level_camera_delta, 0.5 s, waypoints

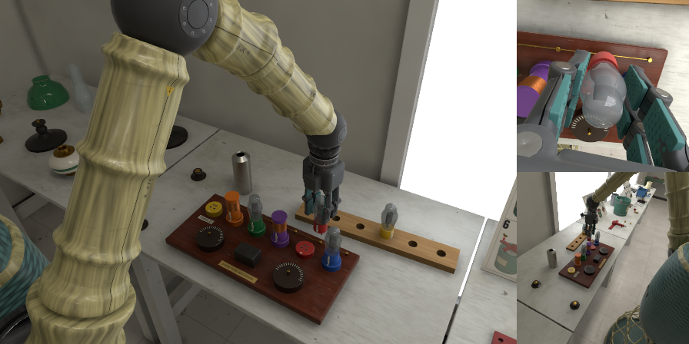R 116 703 739, 0 100 0, 72 0 -69, 37. Camera 852, -3 62 79, 100 5 0

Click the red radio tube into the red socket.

R477502489499501501488
